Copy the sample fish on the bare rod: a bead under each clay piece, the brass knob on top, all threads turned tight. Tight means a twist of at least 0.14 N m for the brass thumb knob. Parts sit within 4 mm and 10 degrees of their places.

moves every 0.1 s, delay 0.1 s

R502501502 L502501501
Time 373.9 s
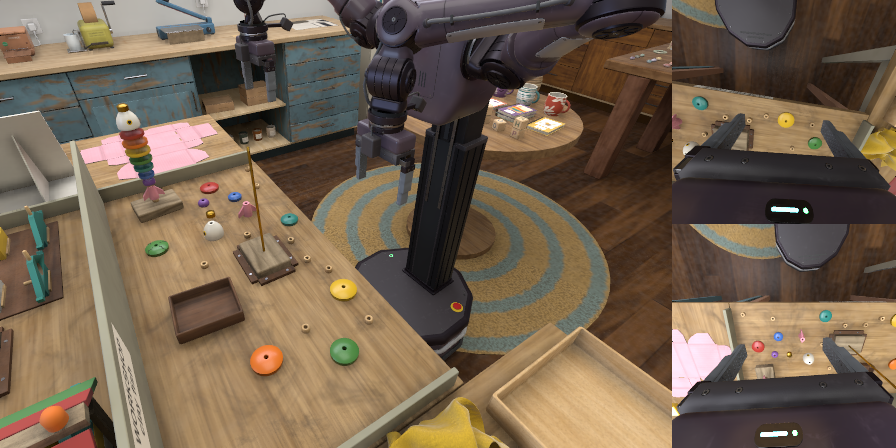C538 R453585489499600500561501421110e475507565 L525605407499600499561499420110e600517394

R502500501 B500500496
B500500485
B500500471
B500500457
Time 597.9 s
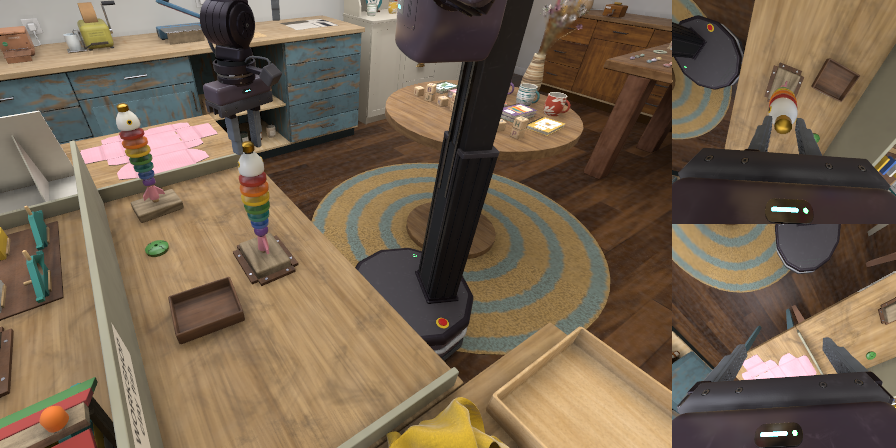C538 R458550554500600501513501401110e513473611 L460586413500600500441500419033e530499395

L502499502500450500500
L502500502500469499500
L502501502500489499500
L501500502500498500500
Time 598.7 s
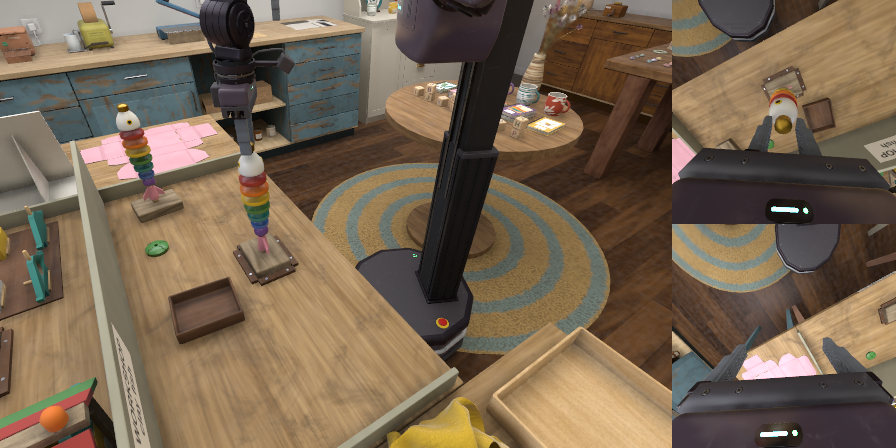C538 R458550554500600501513501401110e513473611 L460585413500600500506500400028e530501395

hold
hold
L501500502500500500494
hold
hold
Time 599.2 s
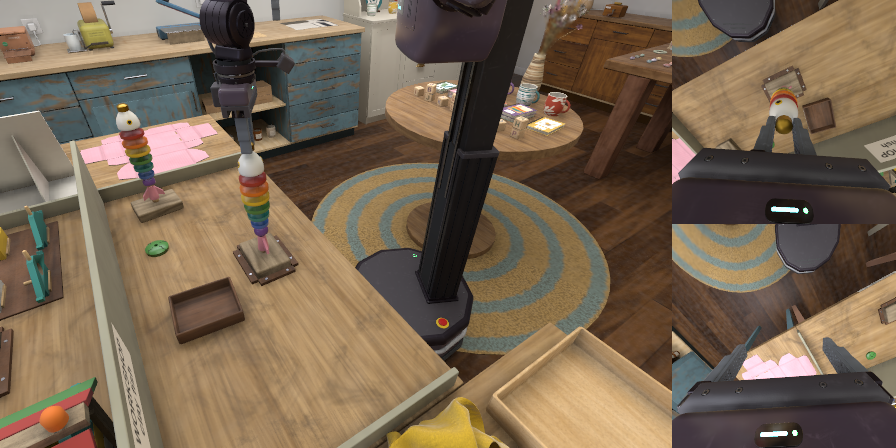C538 R458550554500600501513501401110e513473611 L460585413501600500506500400024e530501395

L502501502500523501500e497496503
L502501502500546501500
L501501502500554500500
L501501501500554500500
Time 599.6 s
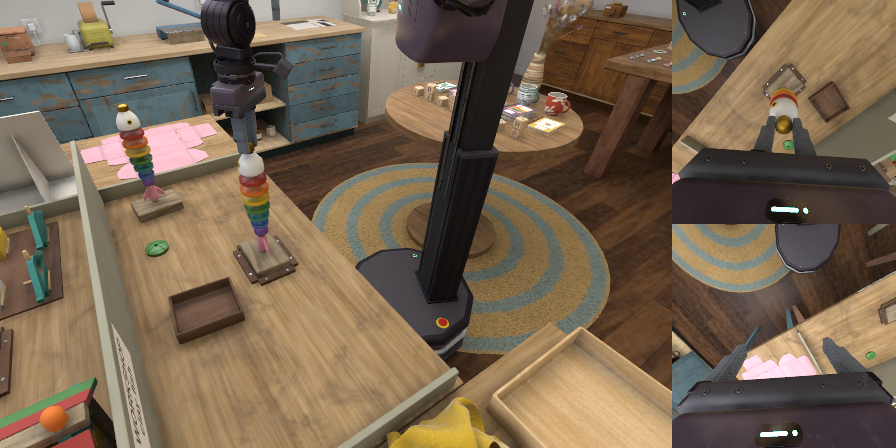C538 R458550554500600501513501401110e513473611 L460585413500600500463500407024e530498395

L502501502500554500500e496494505
L502501502500554500500
L502501502500554500500
L502501502500554500500
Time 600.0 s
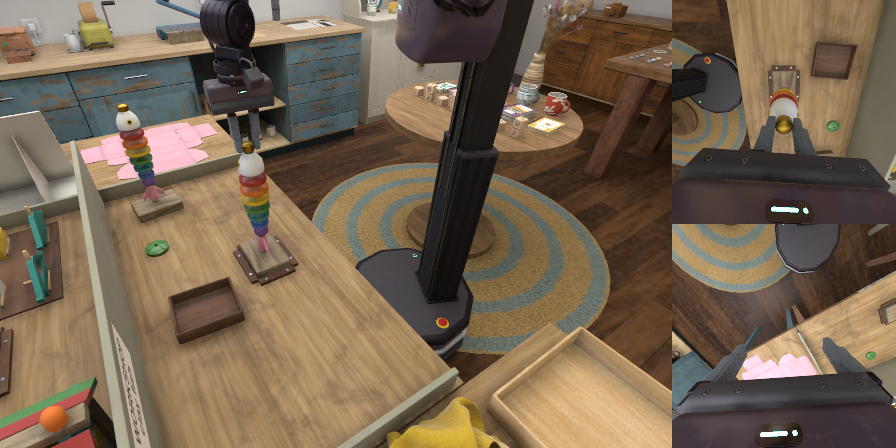C538 R458550554500600501513501401110e513473611 L460586413500600500407500464024e530495397

L502501502500554500500e495493506
L502501502500554500500e496496504
L502501502500554500500
L502501502500554500500e496503502
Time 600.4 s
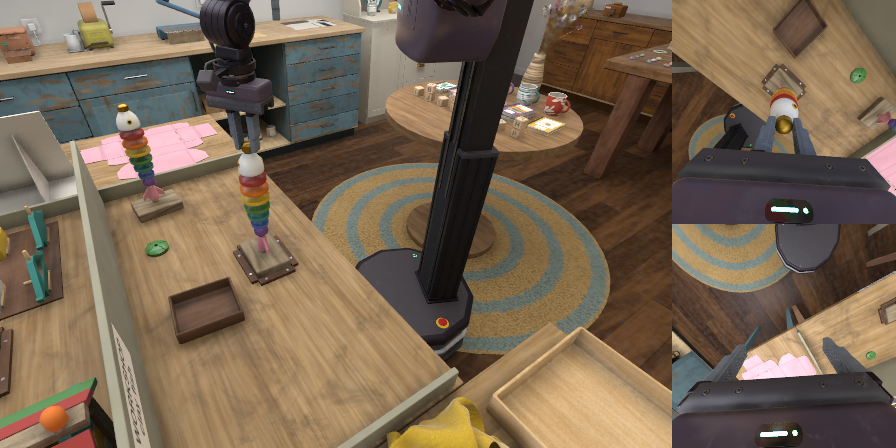C538 R458550554500600501513501401110e513473611 L460586413500600500410500544024e530492398

L502501502500555500500e496507500
L502501502500555500500
L502501502500554500500e496506500
L502500502500554500500
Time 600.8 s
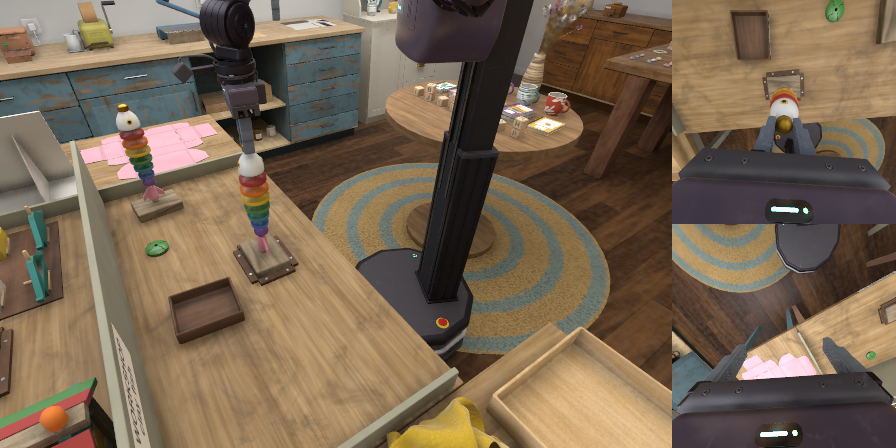C538 R458550554500600501513501401110e513473611 L460586413500600500472500596024e530492398

L502501501500554500500
L502501502500554500500e496503501
L502501502500554500500
L502501501500554500500e496505501
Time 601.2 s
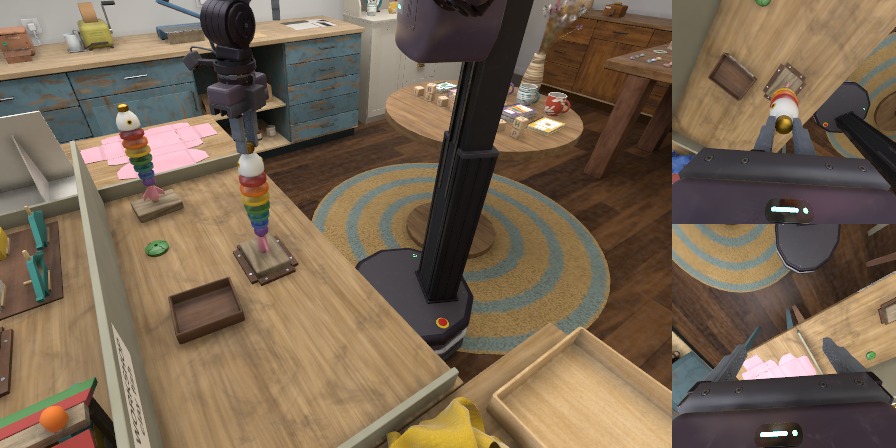C538 R458550554500600501513501401110e513473611 L460586414500600500551500586024e530492398

L502501501500554500500
L502501501500554500500e496505501
L502501501500554500500
L502501501500550500510
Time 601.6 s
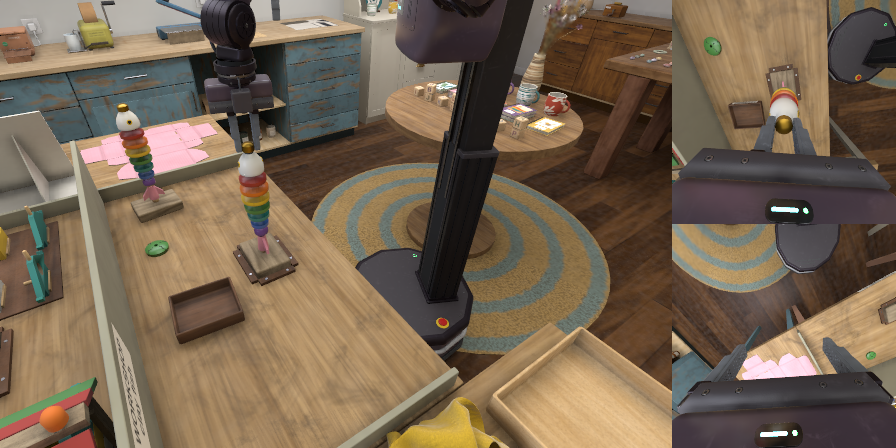C538 R458550554500600501513501401110e513473611 L460586413500600500598500521024e530492398

L502501502500531500509
L501501502500511500500
hold
hold
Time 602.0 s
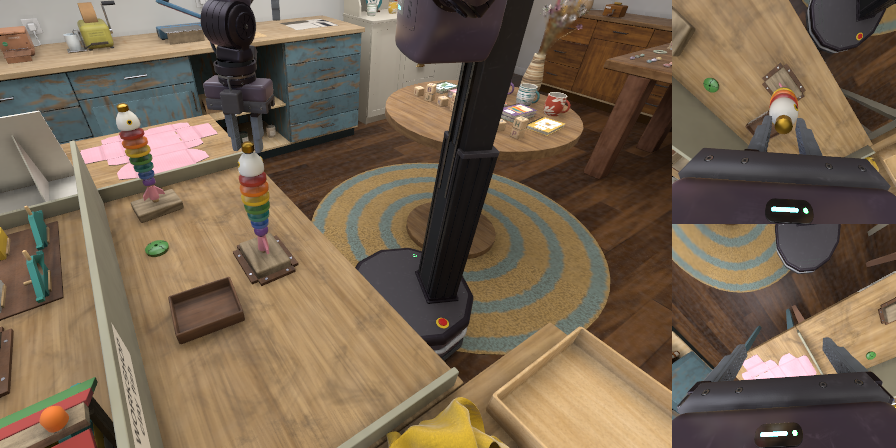C538 R458550554500600501513501401110e513473611 L460586413500600500598500482034e530491399

L502499502
hold
hold
hold
